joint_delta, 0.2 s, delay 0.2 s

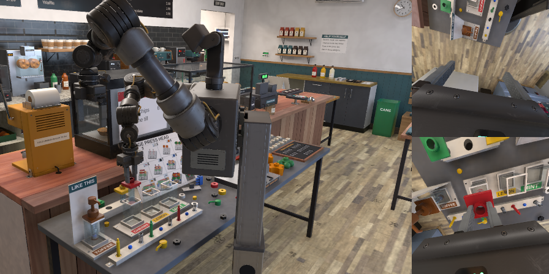R joints 97 12 -113 120 -68 -5 46, 406 -100 233, 0 0 -100, -52 -86 0, 29. L joints 149 22 -122 113 -63 47 -123, 437 181 564, 0 0 -100, -87 50 0, 110. Torso joints 910. Base. Camera -60 1241 856, 10 -95 -29, -99 -12 3

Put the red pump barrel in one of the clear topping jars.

R458495481473512460477495 L500501500501500500500500 B500500500
